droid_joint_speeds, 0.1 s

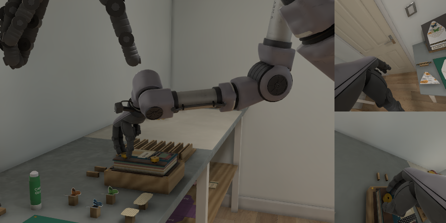R joints -2 8 87 -27 -73 73, 421 -420 99, -1 0 -100, 40 -92 0, 28, tips 14 24 124, 22 66 125, 5 67 125, -12 43 56, -28 40 51. L joints 26 16 116 -164 104 -172, 527 210 394, 0 -1 -100, -100 0 0, 96, tips 15 12 123, 26 -105 124, 5 -106 125, -16 -106 122, -40 -102 103. Torso joints 714. Base. Camera 515 620 407, -20 -96 -18, -98 20 1

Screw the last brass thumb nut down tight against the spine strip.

[-0.38, 0.47, 0.39, 1.19, 0.91, -1.86, 0.70, 0.000, 0.000, 0.000, 0.000, 0.000, 0.000, 0.000, 0.012, 0.000, 0.000, -0.005, 0.023, 0.000, -0.005, 0.018, 0.01, 0.00, -0.01, 0.00, 0.00, 0.00, 0.00, 0.000, 0.000, 0.000, 0.000, 0.000, 0.000, 0.000, 0.000, 0.000, 0.000, 0.000, 0.000, 0.000, 0.000, 0.000, 0.000, 0.000, 0.000, 0.00]
